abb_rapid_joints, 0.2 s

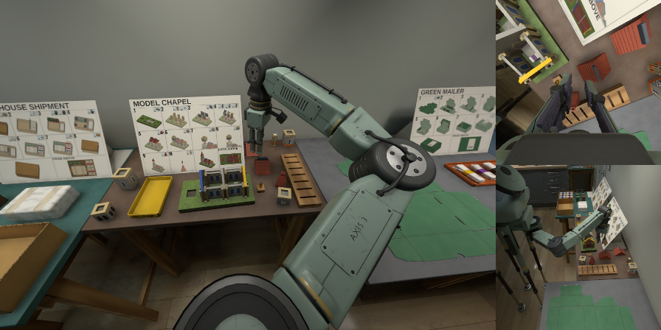R joints 59 105 -73 94 107 -105 -20, 719 -87 990, -1 0 -100, 86 -51 -1, 22. Torso joints 611. Base. Head -5 43. Camera 239 -7 1346, 73 -7 -68, -9 -100 0
MoveAbsJ [59.2,105.1,-73.3,93.9,107.2,-105.1,-20.2], vmax, fine, tool0;
g_MoveTo 22.3;
Set_torso [610.8];
Set_base [0.0,0.0,0.0];
Set_head [-5.1,42.7];

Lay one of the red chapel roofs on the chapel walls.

MoveAbsJ [59.3,106.1,-76.6,91.9,106.9,-102.1,-33.0], vmax, fine, tool0;
Set_base [-0.1,0.0,0.0];
